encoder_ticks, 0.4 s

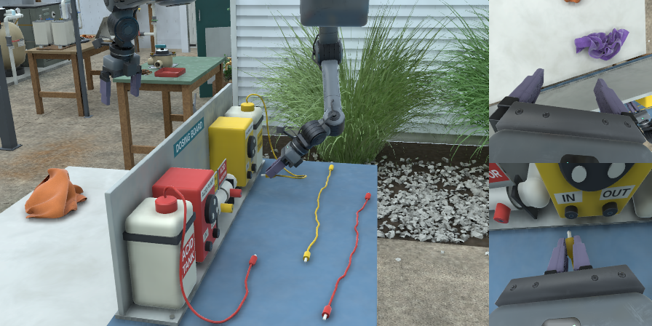R joints -1 31 -97 80 61 -29 -132, 209 -150 90, 71 8 -70, 11 -99 0, 15. L joints 86 34 -96 82 -67 -5 -72, 598 173 434, 20 -15 -97, -49 -87 4, 94. Torso joints 786. Base. Camera -60 1636 810, 19 -92 -35, -98 -19 -2
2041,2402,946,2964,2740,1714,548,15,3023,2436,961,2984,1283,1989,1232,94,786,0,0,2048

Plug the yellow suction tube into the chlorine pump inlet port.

2038,2357,991,2929,2755,1668,566,0,3023,2436,961,2985,1283,1989,1231,94,786,0,0,2048
